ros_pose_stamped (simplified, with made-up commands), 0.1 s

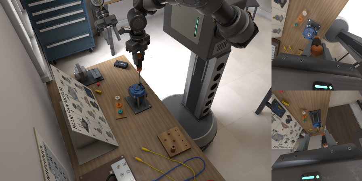R 448 -190 277, 0 69 -73, -100 0 0, 51. L 423 16 268, 0 1 -100, -97 -23 0, 32. Base. Camera 819 681 895, -33 -59 -74, -85 53 -5
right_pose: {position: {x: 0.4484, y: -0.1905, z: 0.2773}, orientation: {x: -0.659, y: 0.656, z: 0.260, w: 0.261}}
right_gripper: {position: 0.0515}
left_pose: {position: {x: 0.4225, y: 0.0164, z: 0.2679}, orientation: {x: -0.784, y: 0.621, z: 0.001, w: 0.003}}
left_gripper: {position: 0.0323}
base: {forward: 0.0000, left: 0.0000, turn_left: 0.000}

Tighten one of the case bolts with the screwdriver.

right_pose: {position: {x: 0.4484, y: -0.1905, z: 0.2775}, orientation: {x: -0.659, y: 0.656, z: 0.260, w: 0.261}}
left_pose: {position: {x: 0.4227, y: 0.0162, z: 0.2698}, orientation: {x: -0.805, y: 0.593, z: 0.002, w: 0.001}}
left_gripper: {position: 0.0002}
